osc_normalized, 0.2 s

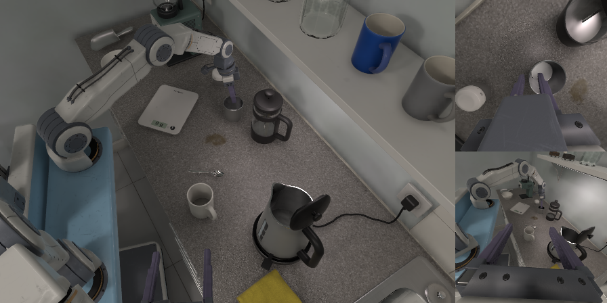R 531 -246 464, 18 91 -38, 98 -19 2, 80. L 811 464 81, 18 -6 -98, -19 -98 2, 28. Camera 569 -442 1074, 13 55 -83, 97 -23 0

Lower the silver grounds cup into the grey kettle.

[0.000, 0.000, 0.000, 0.000, 0.000, 0.000, -1.00, 0.001, 0.002, 0.008, 0.038, 0.142, 0.009, 0.31]
